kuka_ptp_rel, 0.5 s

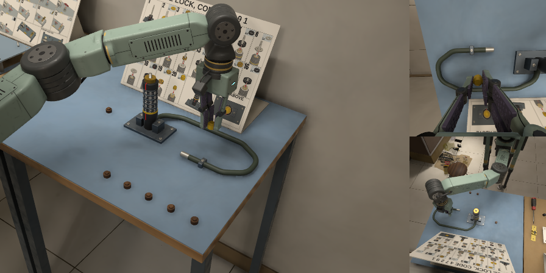R joints -3 105 83 53 82 104 129, 815 -271 95, 0 -1 -100, 3 100 -1, 18. Torso joints 576. Base. Camera 80 -643 679, 70 37 -61, 52 -85 8

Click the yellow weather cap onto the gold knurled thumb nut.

PTP_REL {A1 -13.62, A2 6.58, A3 -5.75, A4 5.52, A5 -4.91, A6 7.07, A7 -0.07}
GRIP(12.3)
